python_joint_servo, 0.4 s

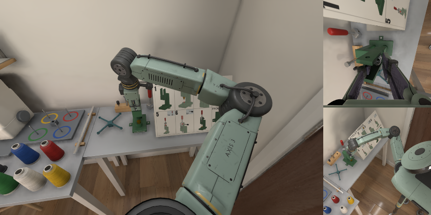R joints 45 104 -75 113 93 -90 -26, 717 116 186, 31 4 -95, -94 -11 -31, 29. Torso joints 606. Base. Camera 240 -1 583, 75 -1 -66, -1 -100 0
arm.servo_j([0.777, 1.820, -1.315, 1.971, 1.618, -1.564, -0.458])
arm.gripper.move(0.029)
torso.move(0.606)
base.move(0.000, 0.000, 0.000)

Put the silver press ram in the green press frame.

arm.gripper.move(0.048)
